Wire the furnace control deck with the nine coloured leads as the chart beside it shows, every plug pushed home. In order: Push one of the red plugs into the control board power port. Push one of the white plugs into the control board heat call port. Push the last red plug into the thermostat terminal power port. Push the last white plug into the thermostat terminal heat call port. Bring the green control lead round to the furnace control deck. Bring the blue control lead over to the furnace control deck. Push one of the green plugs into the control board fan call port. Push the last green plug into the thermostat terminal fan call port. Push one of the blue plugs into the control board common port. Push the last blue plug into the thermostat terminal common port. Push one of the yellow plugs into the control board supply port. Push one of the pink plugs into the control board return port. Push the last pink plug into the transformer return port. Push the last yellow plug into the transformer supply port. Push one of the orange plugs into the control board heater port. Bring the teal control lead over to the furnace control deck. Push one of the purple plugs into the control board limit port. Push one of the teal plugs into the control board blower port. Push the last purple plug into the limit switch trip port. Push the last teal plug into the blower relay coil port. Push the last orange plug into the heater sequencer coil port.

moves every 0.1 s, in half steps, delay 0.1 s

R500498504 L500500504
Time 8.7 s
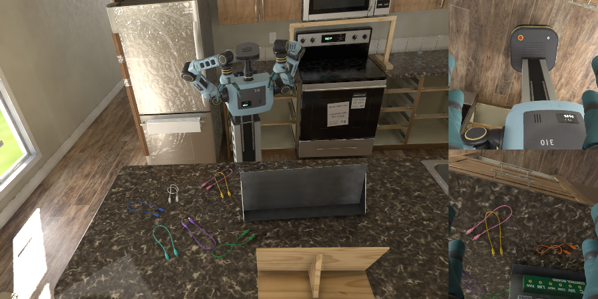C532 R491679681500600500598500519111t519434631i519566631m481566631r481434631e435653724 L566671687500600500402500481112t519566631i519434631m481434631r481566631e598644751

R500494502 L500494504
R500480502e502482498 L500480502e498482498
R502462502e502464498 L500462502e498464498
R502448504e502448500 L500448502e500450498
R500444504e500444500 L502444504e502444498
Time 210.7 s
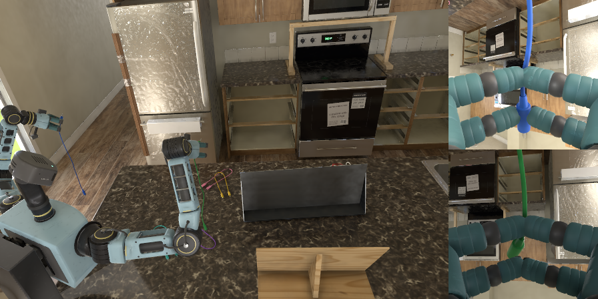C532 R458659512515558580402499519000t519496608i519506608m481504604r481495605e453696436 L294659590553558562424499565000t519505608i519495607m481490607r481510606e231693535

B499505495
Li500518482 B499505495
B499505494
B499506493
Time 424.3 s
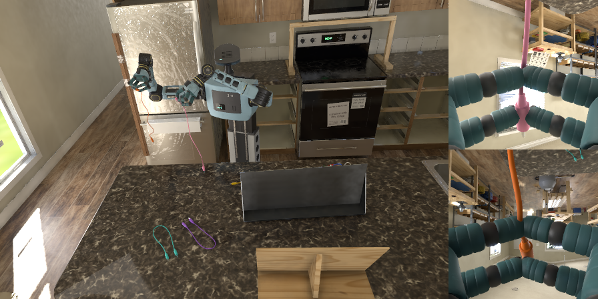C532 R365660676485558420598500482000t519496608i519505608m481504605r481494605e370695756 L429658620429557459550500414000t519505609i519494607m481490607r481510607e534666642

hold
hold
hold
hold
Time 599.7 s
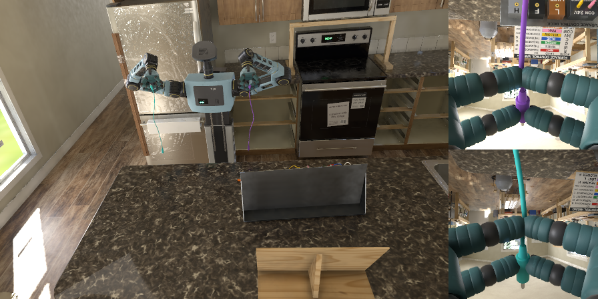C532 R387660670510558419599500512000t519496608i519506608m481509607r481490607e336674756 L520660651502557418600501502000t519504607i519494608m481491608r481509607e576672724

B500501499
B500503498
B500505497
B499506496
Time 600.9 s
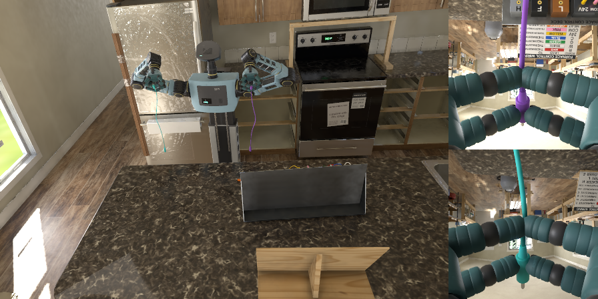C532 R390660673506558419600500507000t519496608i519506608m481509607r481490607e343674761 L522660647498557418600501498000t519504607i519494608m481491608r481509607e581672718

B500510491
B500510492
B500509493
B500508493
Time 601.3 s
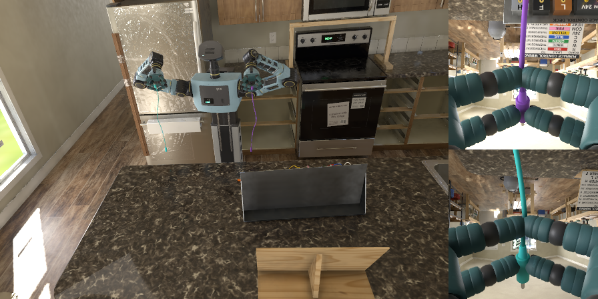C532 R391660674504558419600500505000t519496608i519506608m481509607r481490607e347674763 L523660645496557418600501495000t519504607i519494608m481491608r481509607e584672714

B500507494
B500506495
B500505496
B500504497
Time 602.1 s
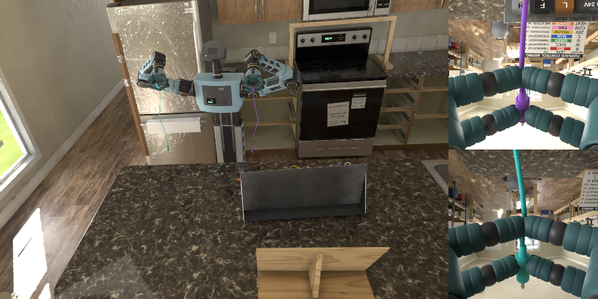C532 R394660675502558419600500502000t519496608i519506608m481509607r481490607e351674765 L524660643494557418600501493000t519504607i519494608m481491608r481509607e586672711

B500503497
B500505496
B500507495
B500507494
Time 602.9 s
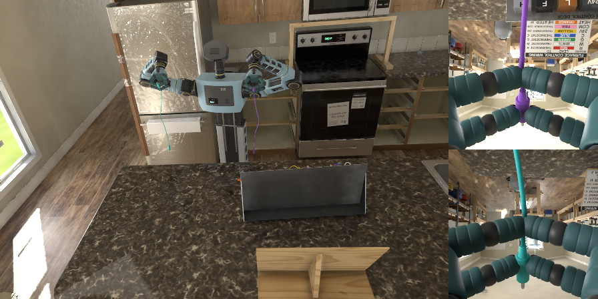C532 R395660677500558418600500499000t519496608i519506608m481509607r481490607e356674768 L525660641491557418600501490000t519504607i519494608m481491608r481509607e589672706

B500510492
B500510491
B500510491
B500510492
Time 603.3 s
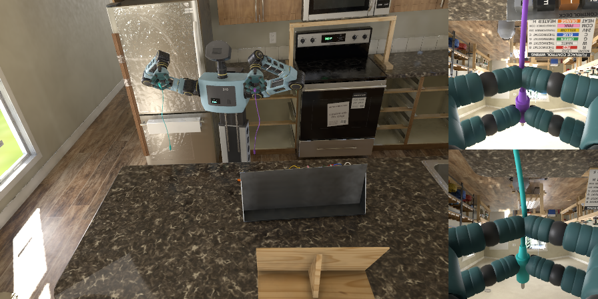C532 R397660678497558419600500497000t519496608i519506608m481509607r481490607e360674770 L526660638489557419599501488000t519504607i519494608m481491608r481509607e592672703

B500509493
B500509493
B500508494
B500506495
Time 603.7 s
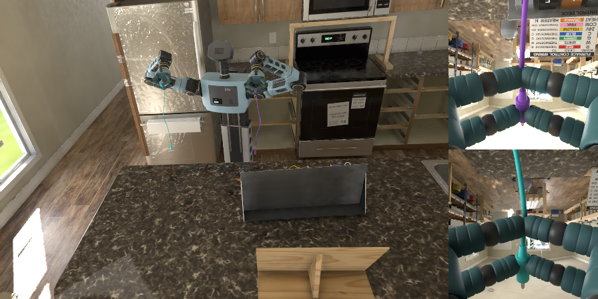C532 R399660678496558419600500494000t519496608i519506608m481509607r481490607e364674772 L527660636487557419599501485000t519504607i519494608m481491608r481509607e594672699

B500505496
B500504496
hold
B500501499
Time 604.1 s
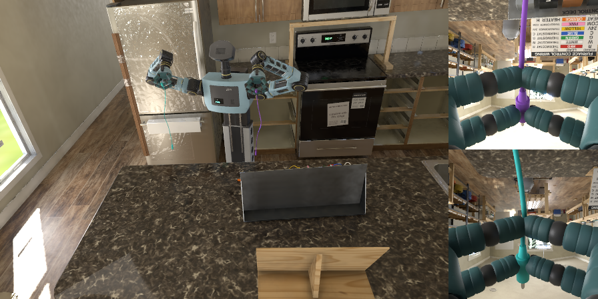C532 R400660679494558419600500493000t519496608i519506608m481509607r481490607e366674773 L527660635486557419599501484000t519504607i519494608m481491608r481509607e595672697

B500502499
B500504497
B500506495
B500508493
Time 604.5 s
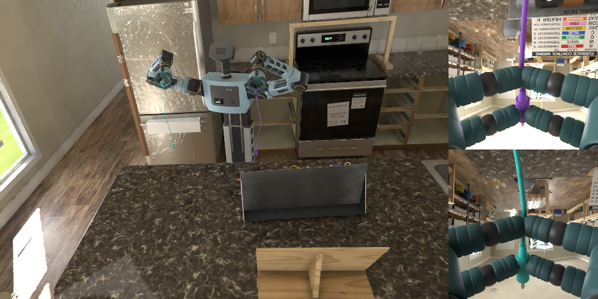C532 R400660679494558419600500493000t519496608i519506608m481509607r481490607e367674773 L527660635486557419599501483000t519504607i519494608m481491608r481509607e596672696

B500509493
B500507494
B500505496
hold
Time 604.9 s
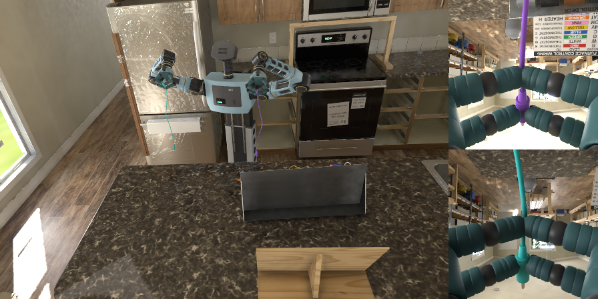C532 R402660680492558419600500491000t519496608i519506608m481509607r481490607e370674775 L528660633484557419598501481000t519504607i519494608m481491608r481509607e598672693

hold
hold
hold
hold
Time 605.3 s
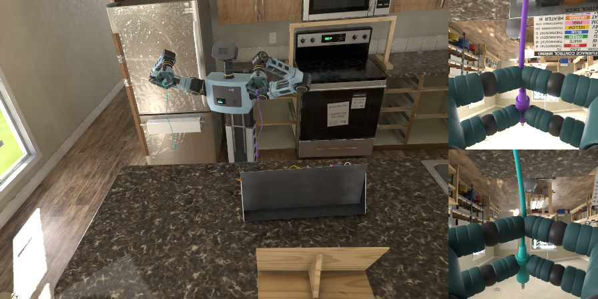C532 R402660680492558419600500490000t519496608i519506608m481509607r481490607e371674775 L528660633484557419598501481000t519504607i519494608m481491608r481509607e598672692

hold
hold
E512498
E538491
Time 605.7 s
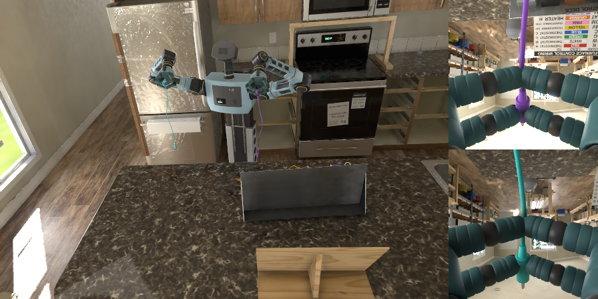C532 R402660680492558419600500490000t519496608i519506608m481509607r481490607e371674775 L528660633484557419598501481000t519504607i519494608m481491608r481509607e598672692

E572483
E602475
E619471
E620471
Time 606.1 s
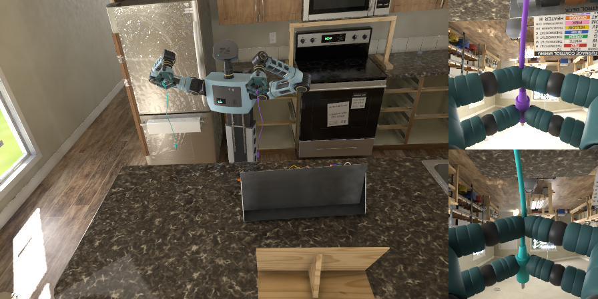C532 R402660680492558419600500490000t519496608i519506608m481509607r481490607e371674775 L528660633484557419598501481000t519504607i519494608m481491608r481509607e598672692

E603475
E571483
hold
hold
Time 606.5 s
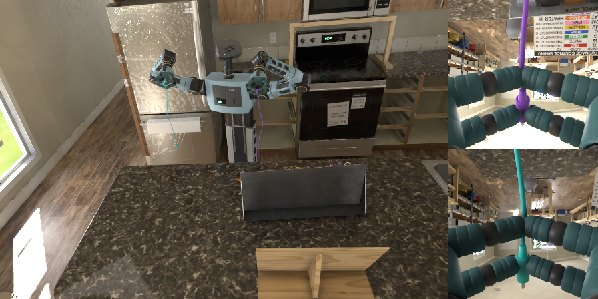C532 R402660680492558419600500490000t519496608i519506608m481509607r481490607e371674775 L528660633484557419598501481000t519504607i519494608m481491608r481509607e598672692

hold
hold
hold
hold
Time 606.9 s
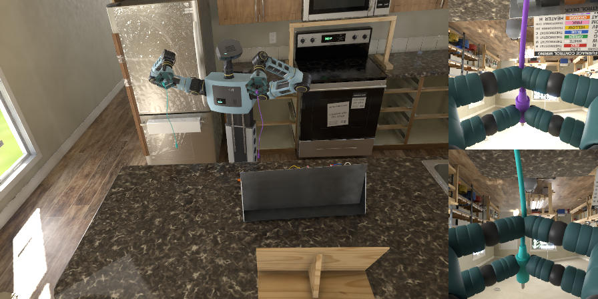C532 R402660680492558419600500490000t519496608i519506608m481509607r481490607e371674775 L528660633484557419598501481000t519504607i519494608m481491608r481509607e598672692

hold
hold
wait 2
B501501500
B502501500
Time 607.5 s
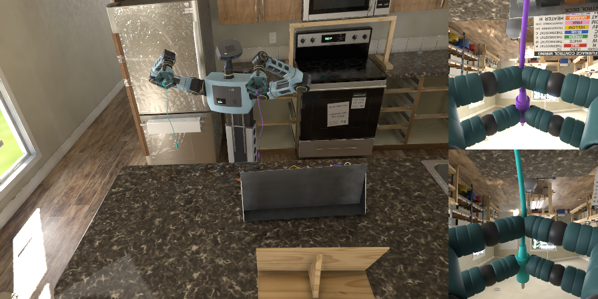C532 R402660680492558419600500490000t519496608i519506608m481509607r481490607e371674775 L528660633484557419598501481000t519504607i519494608m481491608r481509607e598672692

B503501500
B504501500
B505501500
B506501500
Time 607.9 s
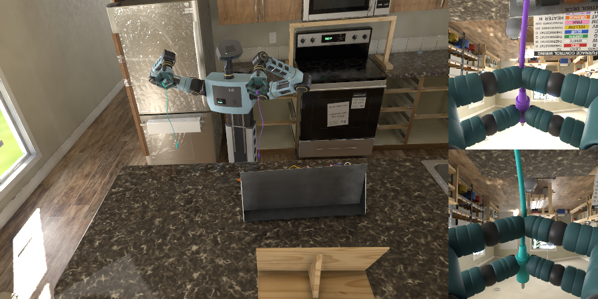C532 R402660679492558419600500490000t519496608i519506608m481509607r481490607e371674773 L528660631484557419598501481000t519504607i519494608m481491608r481509607e598672691

B506501500
B507502500
B508502500
B508502500
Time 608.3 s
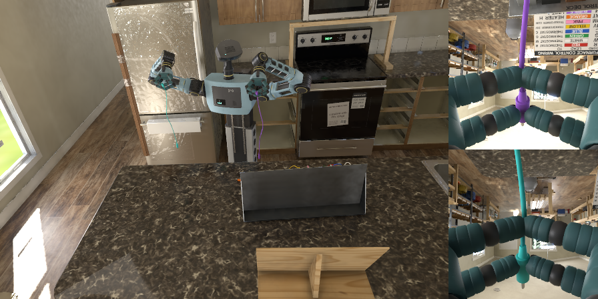C532 R401660676492558419600500490000t519496608i519506608m481509607r481490607e371674771 L528660629484557419598501481000t519504607i519494608m481491608r481509607e598672688

B509502500
B510503500
B510503500
B510502500
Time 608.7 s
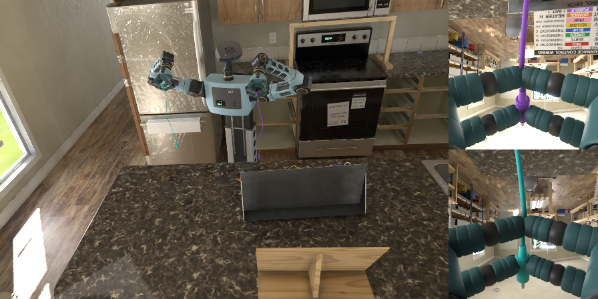C532 R401660672492558419600500490000t519496608i519506608m481509607r481490607e370674766 L527660625484557419598501481000t519504607i519494608m481491608r481509607e597672684

B510502500
B510503500
B510503500
B510502500
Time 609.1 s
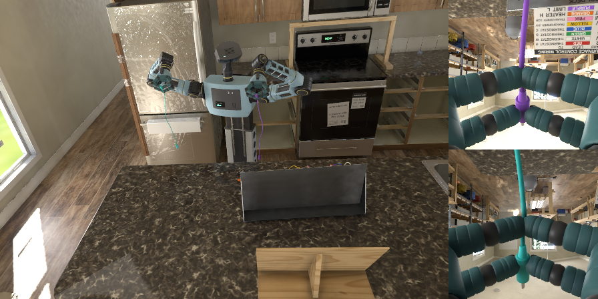C532 R401660667492558419600500490000t519496608i519506608m481509607r481490607e370674762 L527660620484557419598501481000t519504607i519494608m481491608r481509607e597672680

B510502500
B510503500
B510503500
B509502500
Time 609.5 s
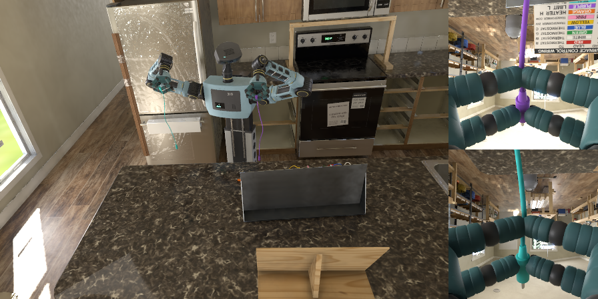C532 R400660663492558419600500490000t519496608i519506608m481509607r481490607e369674758 L526660615484557419598501481000t519504607i519494608m481491608r481509607e596672675

B508502500
B508502500
B507502500
B507502500
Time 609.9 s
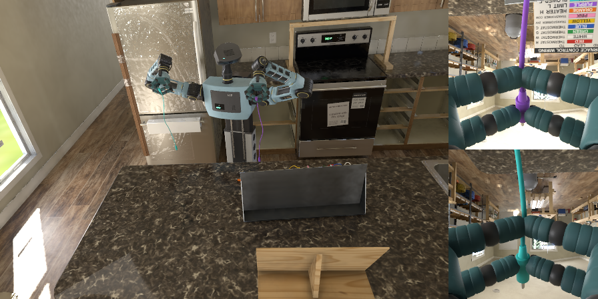C532 R400660659492558419600500490000t519496608i519506608m481509607r481490607e369674754 L526660612484557419598501481000t519504607i519494608m481491608r481509607e596672671

B506501500
B505501500
B504501500
B503501500
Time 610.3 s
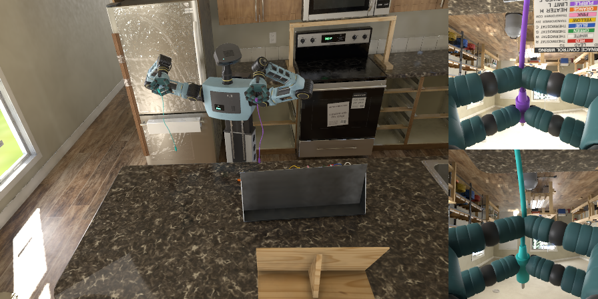C532 R399660656492558419600500490000t519496608i519506608m481509607r481490607e368674751 L525660609484557419598501481000t519504607i519494608m481491608r481509607e595672669

B502500500
hold
hold
hold
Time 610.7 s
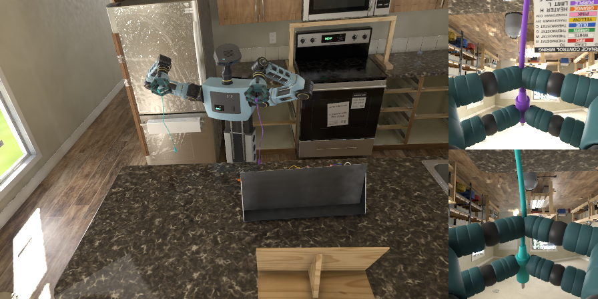C532 R399660655492558419600500490000t519496608i519506608m481509607r481490607e368674750 L525660608484557419598501481000t519504607i519494608m481491608r481509607e595672668

hold
hold
hold
hold
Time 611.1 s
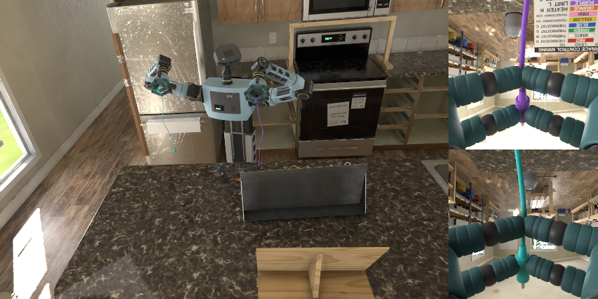C532 R399660655492558419600500490000t519496608i519506608m481509607r481490607e368674750 L525660608484557419598501481000t519504607i519494608m481491608r481509607e595672668

hold
hold
hold
hold
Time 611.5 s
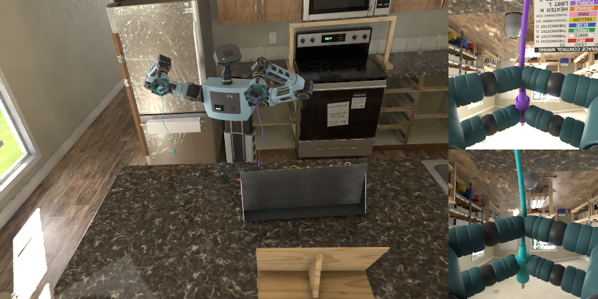C532 R399660655492558419600500490000t519496608i519506608m481509607r481490607e368674750 L525660608484557419598501481000t519504607i519494608m481491608r481509607e595672668

hold
hold
hold
hold
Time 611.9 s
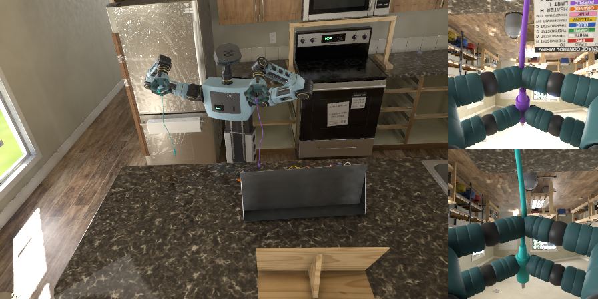C532 R399660655492558419600500490000t519496608i519506608m481509607r481490607e368674750 L525660608484557419598501481000t519504607i519494608m481491608r481509607e595672668

hold
hold
hold
hold
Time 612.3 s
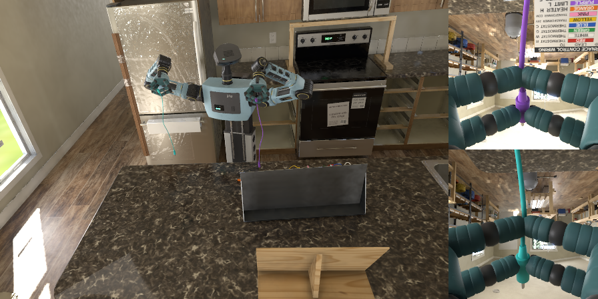C532 R399660655492558419600500490000t519496608i519506608m481509607r481490607e368674750 L525660608484557419598501481000t519504607i519494608m481491608r481509607e595672668

hold
hold
hold
hold
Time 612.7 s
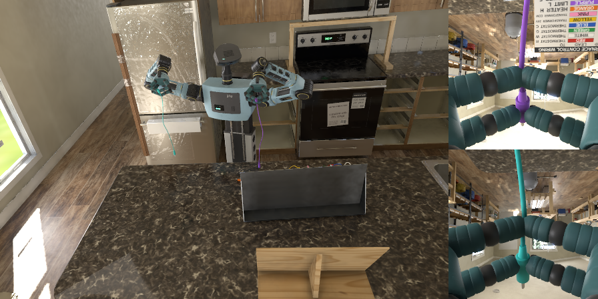C532 R399660655492558419600500490000t519496608i519506608m481509607r481490607e368674750 L525660608484557419598501481000t519504607i519494608m481491608r481509607e595672668

hold
hold
hold
hold
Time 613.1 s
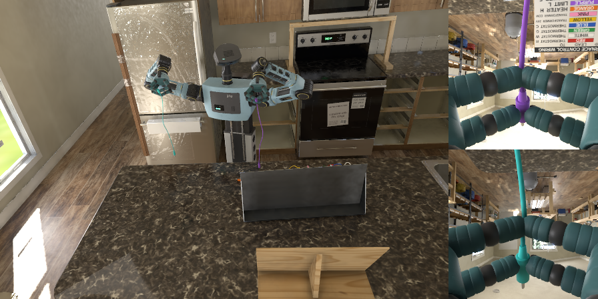C532 R399660655492558419600500490000t519496608i519506608m481509607r481490607e368674750 L525660608484557419598501481000t519504607i519494608m481491608r481509607e595672668

hold
hold
hold
hold
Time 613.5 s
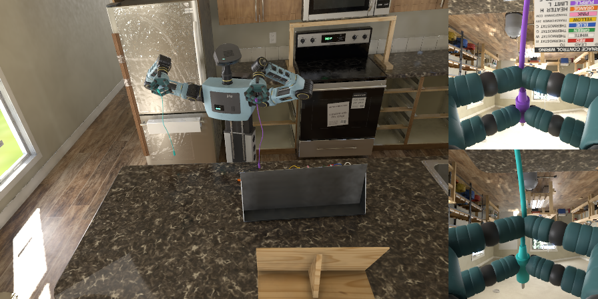C532 R399660655492558419600500490000t519496608i519506608m481509607r481490607e368674750 L525660608484557419598501481000t519504607i519494608m481491608r481509607e595672668

hold
hold
hold
hold
hold
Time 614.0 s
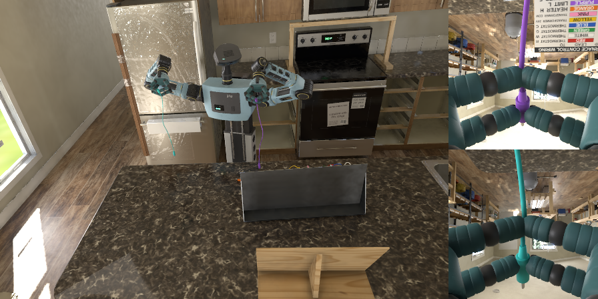C532 R399660655492558419600500490000t519496608i519506608m481509607r481490607e368674750 L525660608484557419598501481000t519504607i519494608m481491608r481509607e595672668

hold
hold
hold
hold
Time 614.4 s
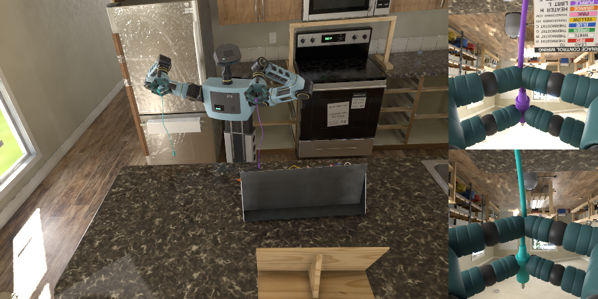C532 R399660655492558419600500490000t519496608i519506608m481509607r481490607e368674750 L525660608484557419598501481000t519504607i519494608m481491608r481509607e595672668

hold
hold
hold
hold
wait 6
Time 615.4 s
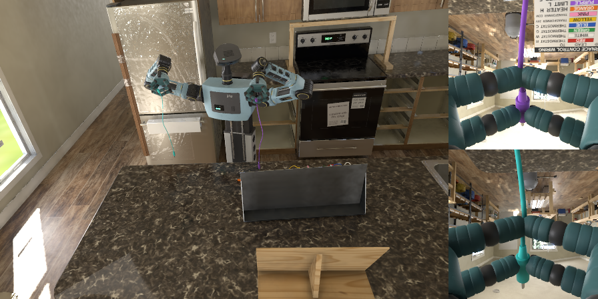C532 R399660655492558419600500490000t519496608i519506608m481509607r481490607e368674750 L525660608484557419598501481000t519504607i519494608m481491608r481509607e595672668

hold
hold
hold
hold
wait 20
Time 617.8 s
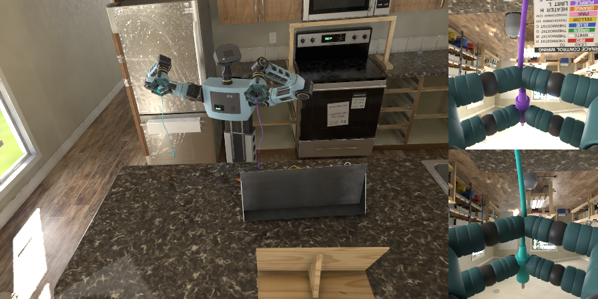C532 R399660655492558419600500490000t519496608i519506608m481509607r481490607e368674750 L525660608484557419598501481000t519504607i519494608m481491608r481509607e595672668

hold
hold
hold
hold
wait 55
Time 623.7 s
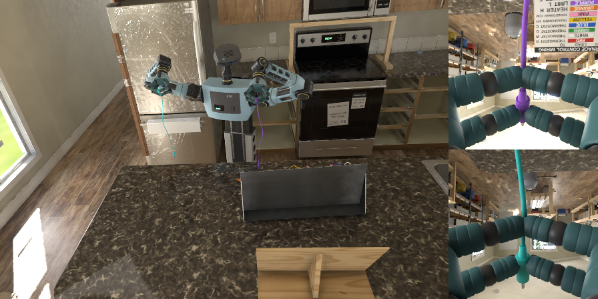C532 R399660655492558419600500490000t519496608i519506608m481509607r481490607e368674750 L525660608484557419598501481000t519504608i519494608m481491608r481509607e595672668

hold
hold
hold
hold
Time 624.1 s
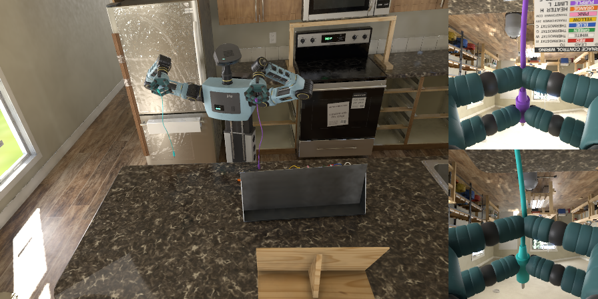C532 R399660655492558419600500490000t519496608i519506608m481509607r481490607e368674750 L525660608484557419598501481000t519504608i519494608m481491608r481509607e595672668

hold
hold
hold
hold
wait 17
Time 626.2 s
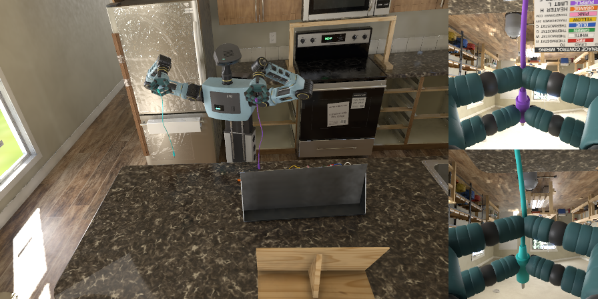C532 R399660655492558419600500490000t519496608i519506608m481509607r481490607e368674750 L525660608484557419598501481000t519504608i519494608m481491608r481509607e595672668

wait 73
Li500519481
hold
hold
hold
hold
hold
hold
hold
hold
hold
hold
hold
hold
hold
hold
hold
hold
hold
hold
hold
hold
hold
hold
hold
hold
hold
hold
hold
hold
hold
hold
hold
hold
L515504506502504501500
L532510511503508499500
L563518519505514498500
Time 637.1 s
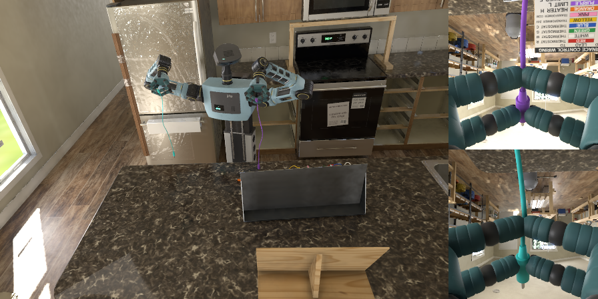C532 R399660655492558419600500490000t519496608i519506608m481509607r481490607e368674750 L526660608483557420598501480000t519504608i519494608m481491608r481509607e596672668

L590528528510522497500
L616536534512528496500
L631542538513532494500
L639544539513534494500
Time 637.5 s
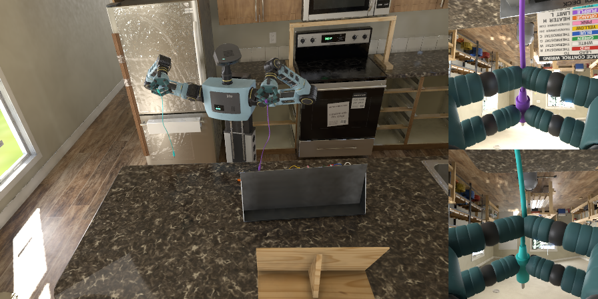C532 R399660655492558419600500490000t519496608i519506608m481509607r481490607e368674750 L540665612475561425595501469000t519504608i519494608m481491608r481509607e603683673

L639548539514534493500
L628554535516530492500
L612562528520524489500m500515485r500485486
L575578513528514485500m500513489r500487489
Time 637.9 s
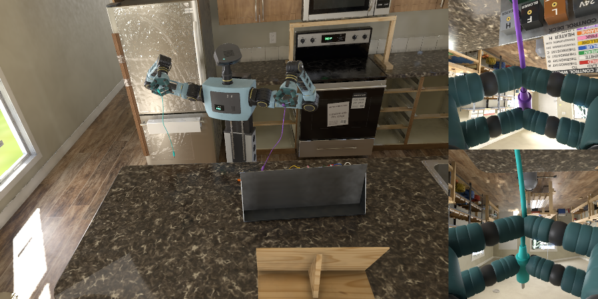C532 R399660655492558419600500490000t519496608i519506608m481509607r481490607e368674750 L562673618465567435588500452000t519504608i519494608m481495604r481505604e608699683

L538594498534500481500
L497612481539488477500
L469622470545478475500
L450628463547474476500m500513488
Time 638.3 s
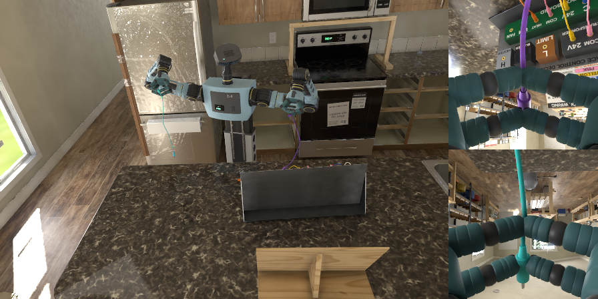C532 R399660655492558419600500490000t519496608i519506608m481509607r481490607e368674750 L568689617471581449588501452000t519504608i519494608m481495605r481505604e609703687

L443632460548472476500
L439632458545470479500
L438632455541470484500
L435630452535470488500
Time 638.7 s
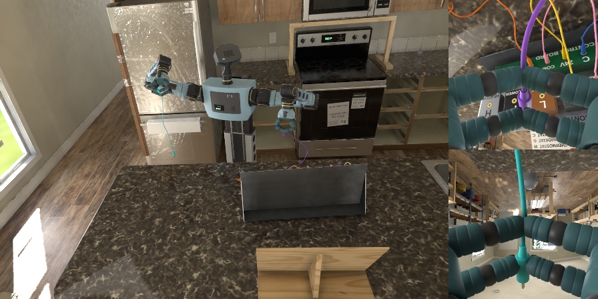C532 R399660655492558419600500490000t519496608i519506608m481509607r481490607e368674750 L559710610489595470594500466000t519504608i519494608m481495605r481505604e607697680

L434628450529472492500
L430626448524472495500e446464420
L431626446521472496500
L432624444519472497500
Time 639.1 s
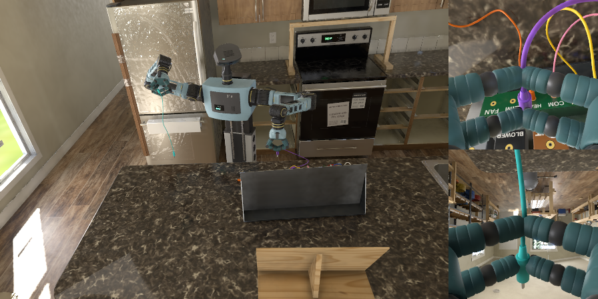C532 R399660655492558419600500490000t519496608i519506608m481509607r481490607e368674750 L548731602497599486598500481000t519504608i519494608m481495605r481505604e601691668

L433622441518472499500
L438616434515476500500
L448608425513480501500
L463590420506486500500
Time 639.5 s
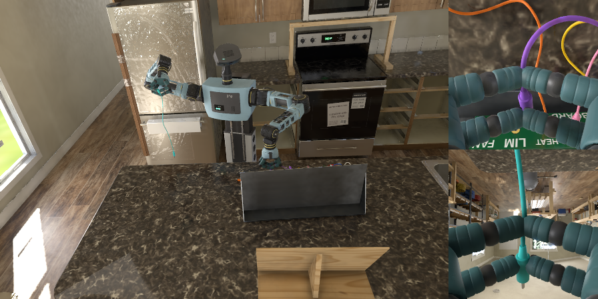C532 R399660655492558419600500490000t519496608i519506608m481509607r481490607e368674750 L538751592500600498600500496000t519504608i519494608m481495605r481505604e589688655

L478572422502490501500
L489548437
L495530455e452508474
L498514473e473506487
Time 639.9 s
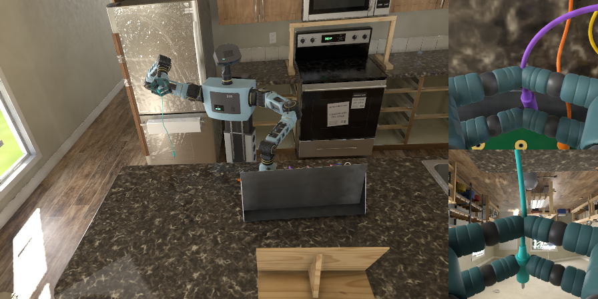C532 R399660655492558419600500490000t519496608i519506608m481509607r481490607e368674750 L535763581500600501600500501000t519504608i519494608m481495605r481505604e575692645

Le485498494
hold
hold
hold
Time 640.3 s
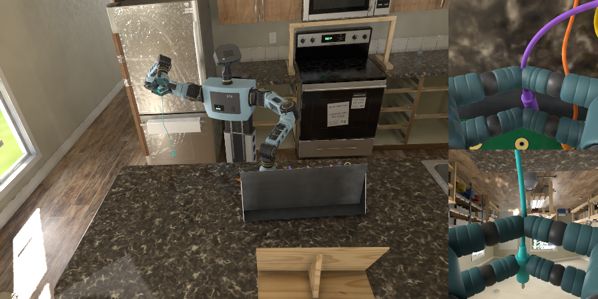C532 R399660655492558419600500490000t519495608i519506608m481509607r481490607e368674750 L534764578500600500600500501000t519504608i519494608m481495605r481505604e572692643

hold
hold
hold
hold
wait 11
